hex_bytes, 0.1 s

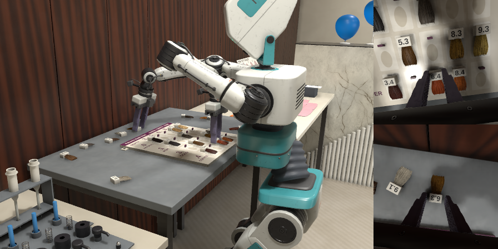R -225 511 1644, -22 97 13, 50 0 87, 43. L 127 501 1450, 0 100 0, 49 0 87, 29. Base. Camera 524, 0 29 96, 100 -1 0

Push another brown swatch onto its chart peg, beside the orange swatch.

8017FD809800800800A96800800817800800800DF5800800800
